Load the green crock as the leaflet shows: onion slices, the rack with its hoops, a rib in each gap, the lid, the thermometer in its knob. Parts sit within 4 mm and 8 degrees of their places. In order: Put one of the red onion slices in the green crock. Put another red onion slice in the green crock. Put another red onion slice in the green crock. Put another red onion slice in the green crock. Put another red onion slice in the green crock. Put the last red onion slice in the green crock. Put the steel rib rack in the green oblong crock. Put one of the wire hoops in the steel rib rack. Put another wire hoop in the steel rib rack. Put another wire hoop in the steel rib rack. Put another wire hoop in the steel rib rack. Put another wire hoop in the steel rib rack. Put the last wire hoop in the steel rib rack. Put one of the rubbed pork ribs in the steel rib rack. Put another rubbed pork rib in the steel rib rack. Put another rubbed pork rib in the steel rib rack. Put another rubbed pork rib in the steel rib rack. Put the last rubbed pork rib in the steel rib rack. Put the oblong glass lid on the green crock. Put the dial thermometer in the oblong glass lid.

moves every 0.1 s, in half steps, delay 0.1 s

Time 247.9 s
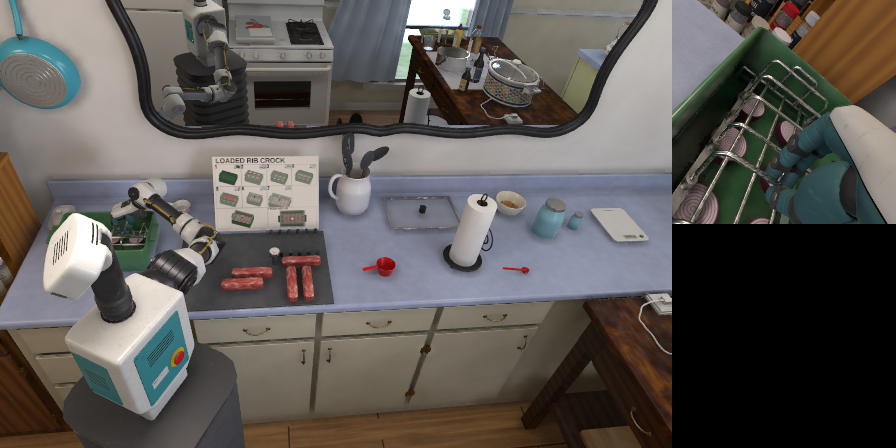C541 R329797566485599499402485489000t515541624i524553626m507553626r490542560l479540554e417763517

R502518497i499497499m500497498
R502510497
hold
hold
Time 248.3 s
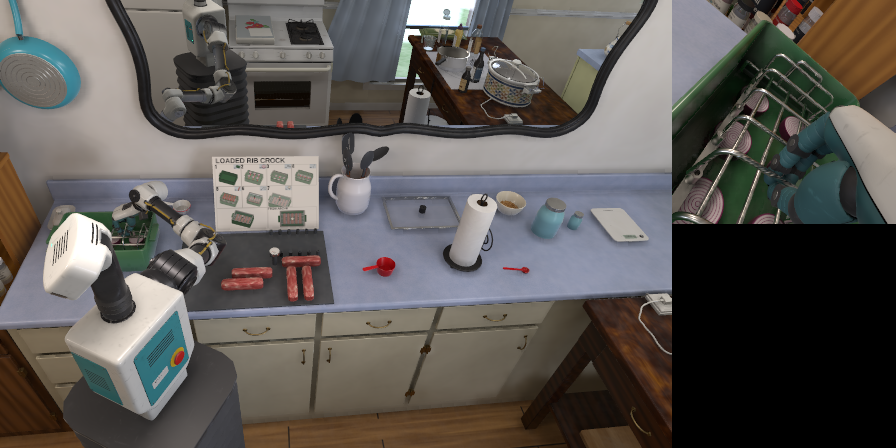C541 R329800566485599499402485489000t515542624i523552625m507552625r490542560l479540554e417764516

hold
R499486497502500501500
R501478496504502501500
R502476497507506500500
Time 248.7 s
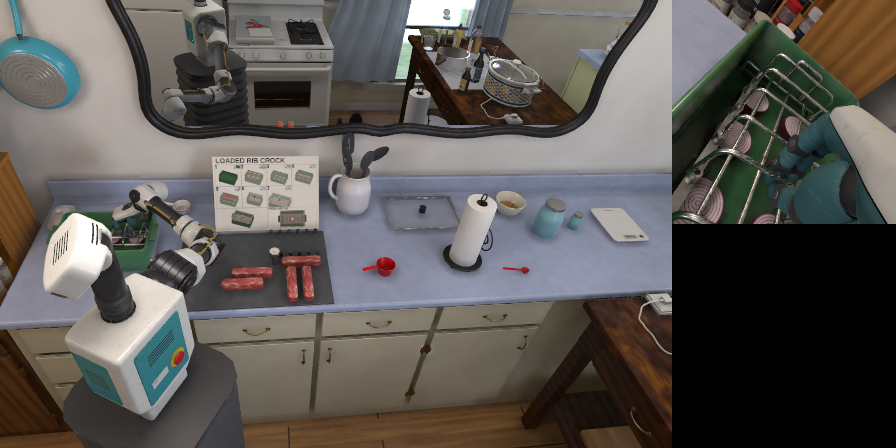C541 R329800566485599499402485489000t515542624i523552625m507552625r490542560l479540554e417763516

R503478495510510500500
R503478495510512500500
R503478495511512498500
R502480497511512498500
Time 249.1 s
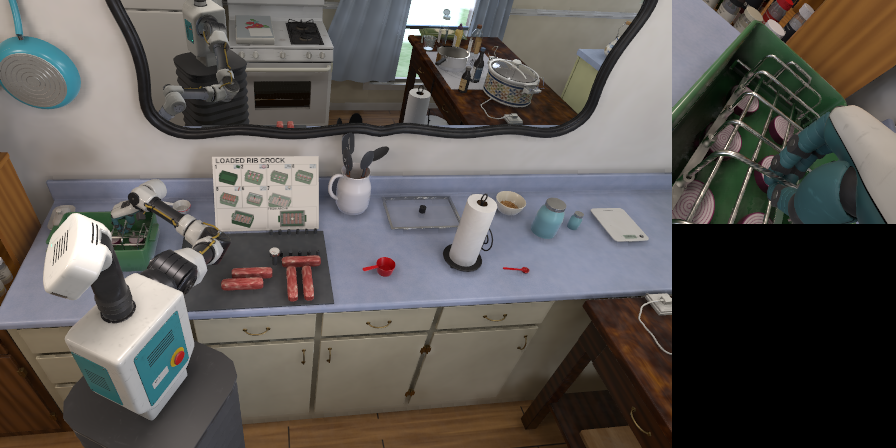C541 R330796566485599506401486494000t515542624i523552625m507552625r490542560l479540554e422762517

R501482496510512500500
R501486496
R501492496503502499500
hold
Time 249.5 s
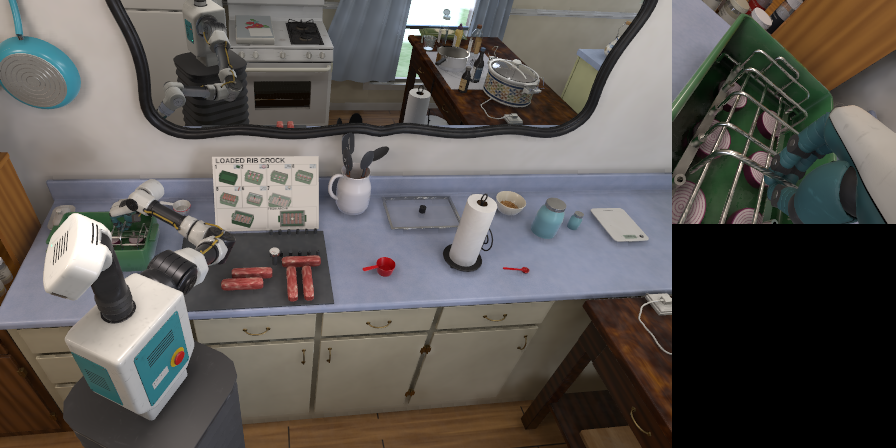C541 R330793566487598513401487500000t515542624i523552625m507552625r490542560l479540554e425762517

hold
hold
R506504499496500499500
R509512501493500500500
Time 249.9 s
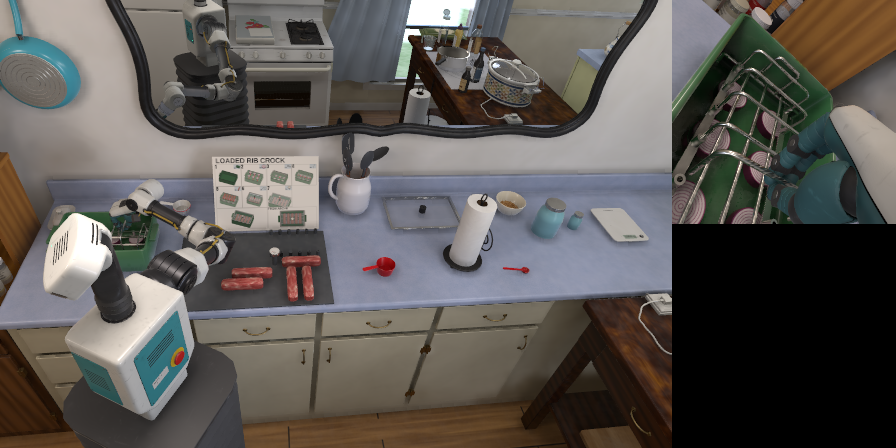C541 R330793566487598513401487500000t515542624i523552625m507552625r490542560l479540554e425762517

R507516500
R501518498497500501500
R495518497
R492514497
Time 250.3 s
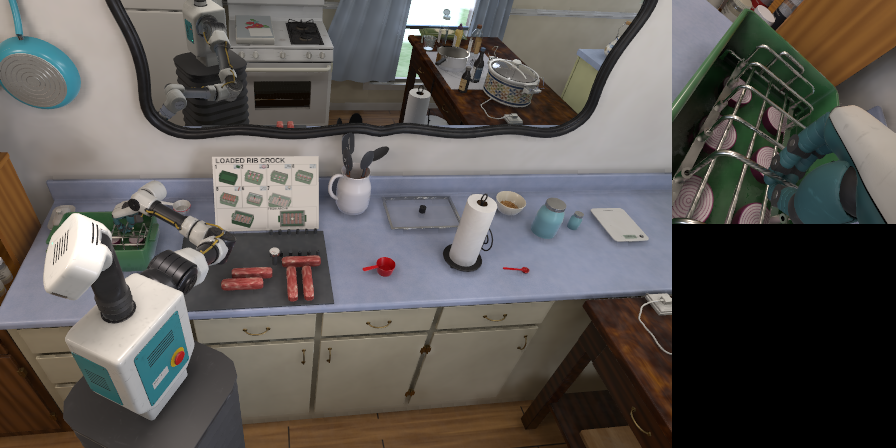C541 R331797566487599509401487500000t515542624i523552625m507552625r490542560l479540554e424763516

R493508495
hold
hold
hold
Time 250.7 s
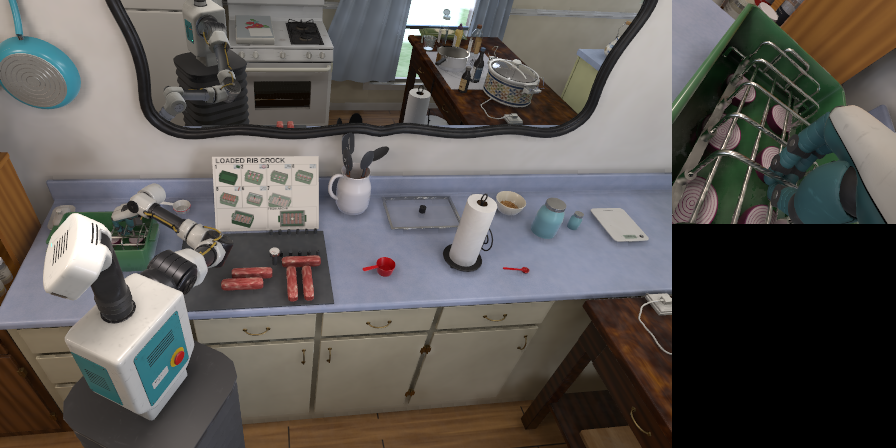C541 R330799566487599509401487500000t515542624i523552625m507552625r490542560l479540554e423764515

R502508497
R504518498
R504516498
hold
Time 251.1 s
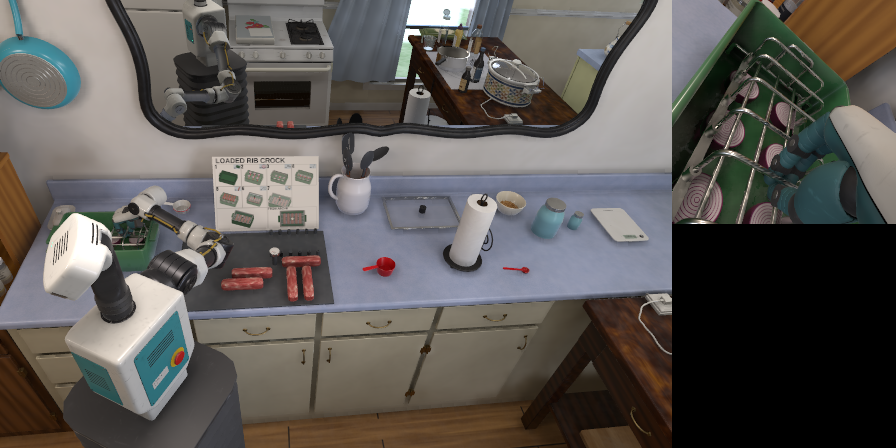C541 R330802566487599509401487500000t515542624i523552625m507552625r490542560l479540554e423765515

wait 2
Rt501502500i500499500m499499500
Rt500497500i500503500m500503500r499500502l500500502
Rt500492501i501509501m500508501r500498504l501498503
Rt500491501i500510501m500509501r500498504l500498503
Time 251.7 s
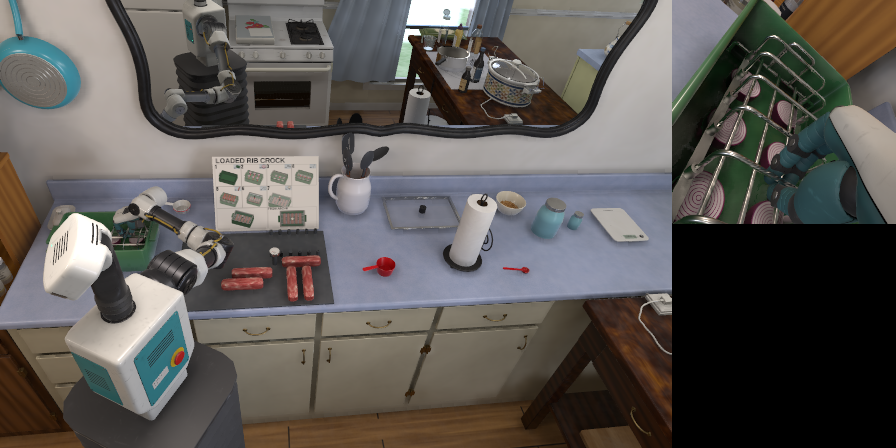C541 R331802566487599509401487500000t515541624i523553625m506554625r490541561l479540555e424765514

Ri500506500m500506500r500499503l500499504
Rt500497500r500500502l500500502
Rr500500502
Rl500500501
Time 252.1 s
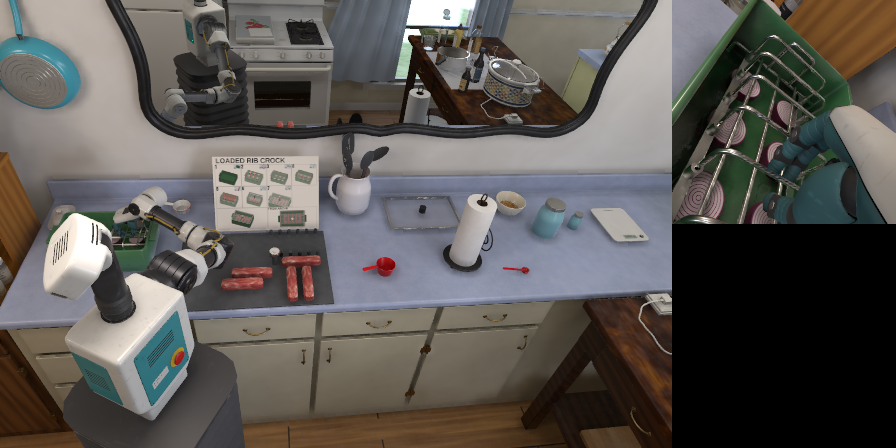C541 R331802566487599509401487500013t515533625i524561625m506561625r490540565l479539559e424765515

hold
hold
R499488497
R499472497
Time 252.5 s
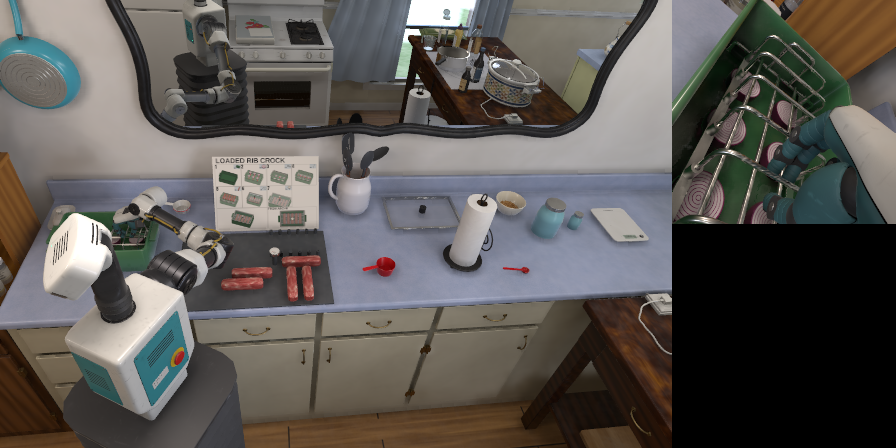C541 R331802566487599509401487500013t515533624i524561625m506561625r490540566l478539560e424765515

R499452497
R499434497
R499426497497506498500
R498430499491516496500
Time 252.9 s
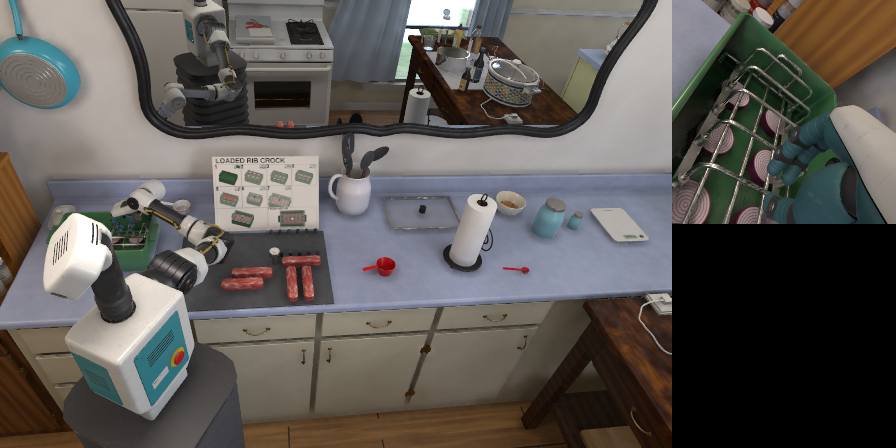C541 R330793566487599510401487501013t515533624i524561625m506561625r490540566l478539560e424762517

R498446499485526497500
R498472499482532495500
R498488499482532495500
R500498500486526495500
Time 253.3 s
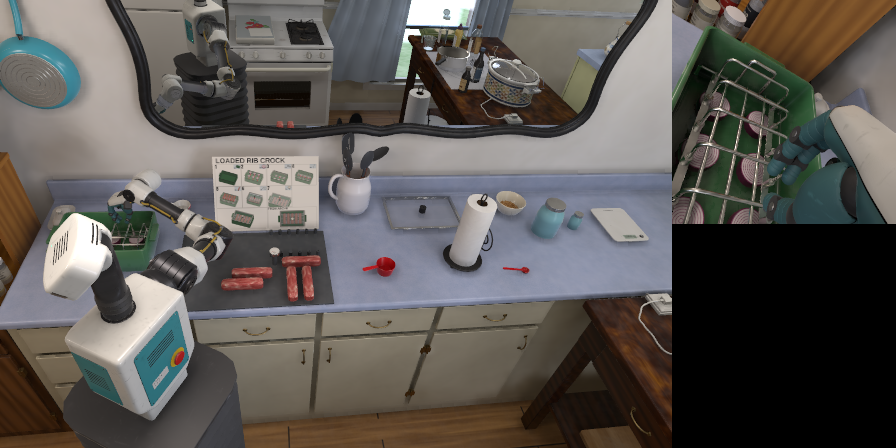C541 R330784566492600500403492522013t515533624i524561625m506561625r490540566l478539560e422760518

R500498500491516499500
R501496498496508499500
R499496497
hold
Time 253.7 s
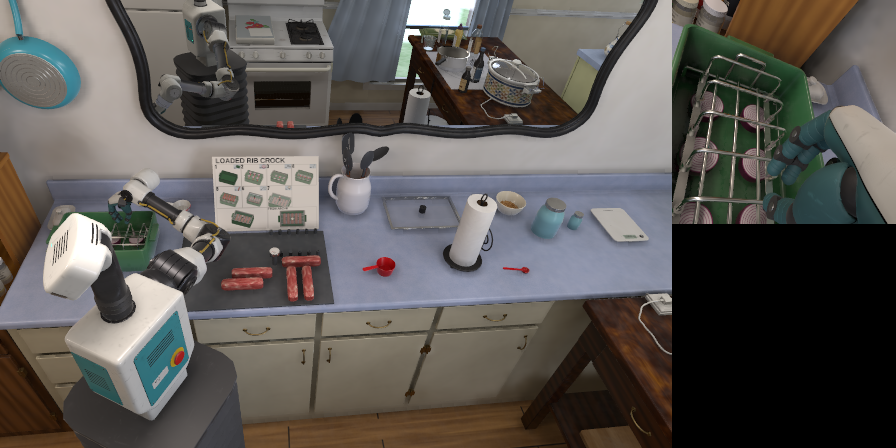C541 R330784566492600496405494530013t515533624i524561625m506561625r490540566l478539560e421760518

hold
hold
B500500495
B500500485
B500500474
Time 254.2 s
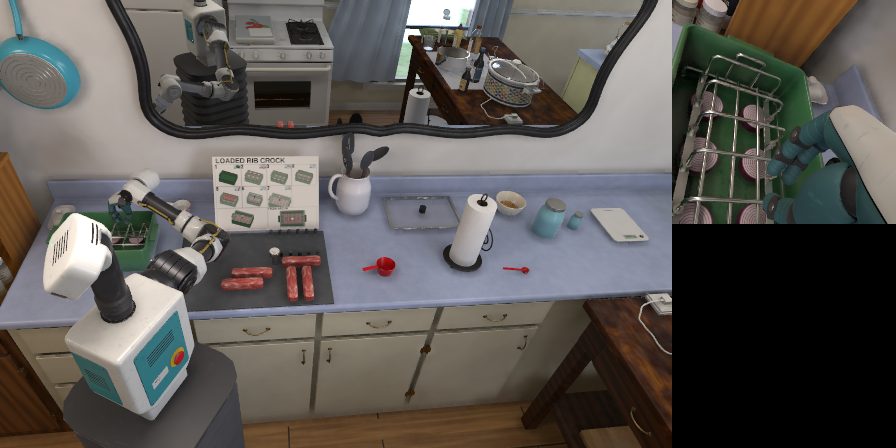C541 R332784567492600496405494531013t515533624i524561625m506561625r490540566l478539560e422760517

B501501463
B501501453
B501501445
R501496496 B500500437
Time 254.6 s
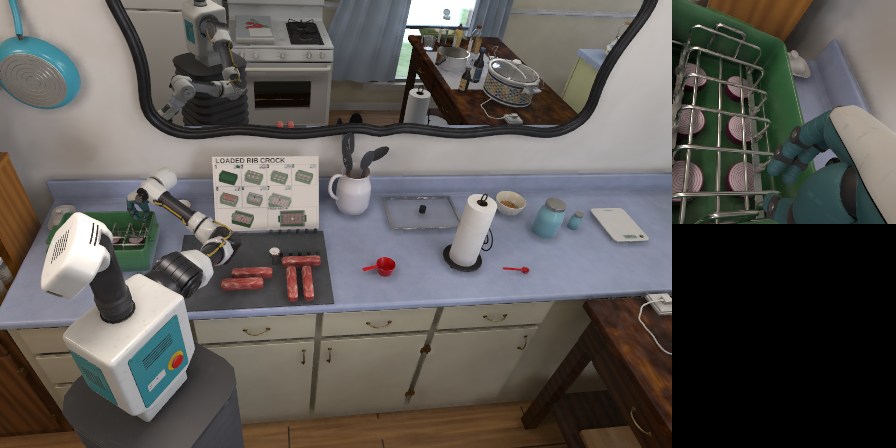C541 R347784572492600497408494539013t515533624i524561625m506561625r490540566l478539560e432760515

B501500430
B501501425
B501501421
B501501418
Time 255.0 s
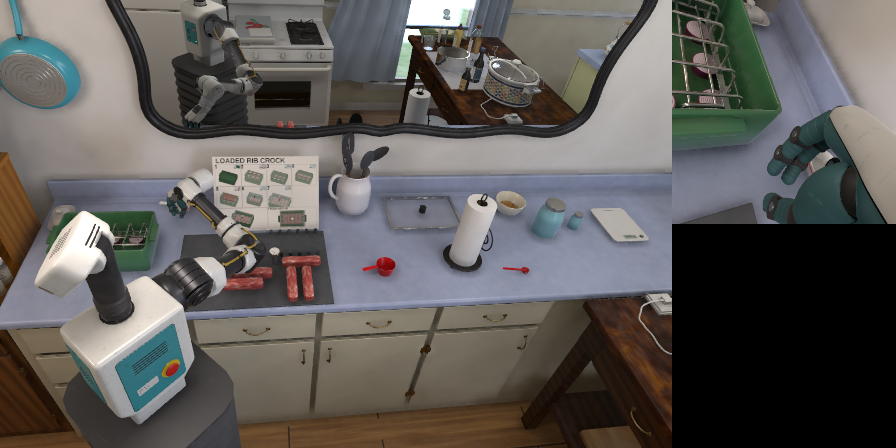C541 R382784579491600499418494557013t515533624i524561625m506561625r490540566l478539560e453760506

B501501419
B501501420
B501501420
B501501425
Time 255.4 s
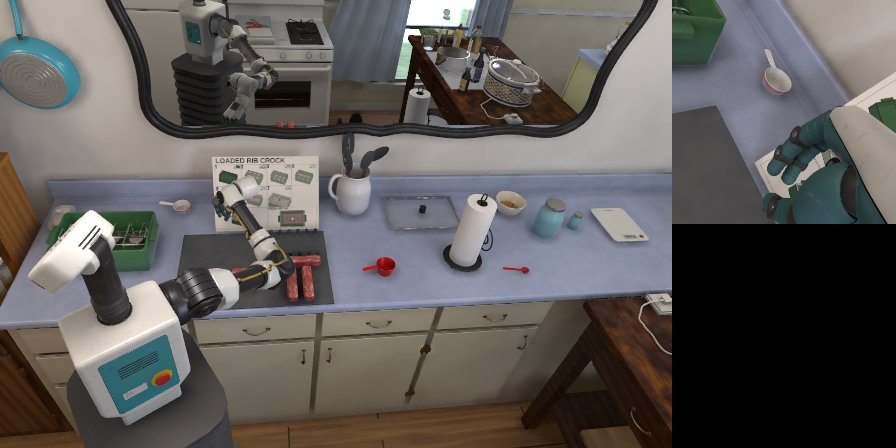C541 R428784577491600501436494577013t515533624i524561625m506561625r490540566l478539560e480760486

B501501429
B500500437
B500500444
B501501453
